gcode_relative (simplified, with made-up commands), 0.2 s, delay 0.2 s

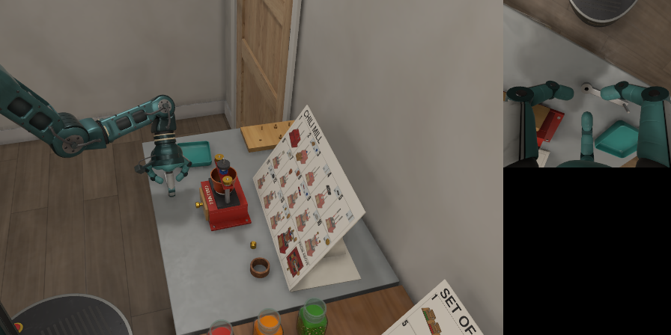R 480 -41 38, 0 0 -100, 37 93 0, 44, tips 0 -31 136, 27 15 137, -26 15 136. Base. Camera 73 -985 1025, 44 59 -67, 82 -58 3

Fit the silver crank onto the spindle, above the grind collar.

G91 G1 X1.3 Y-1.4 Z-15.3 A0.0 B0.0 C0.5 S37.0
M100 (thumb) 0.0 3.2 0.8
M100 (index) -4.1 -3.2 0.0
M100 (middle) 4.0 -2.1 0.1
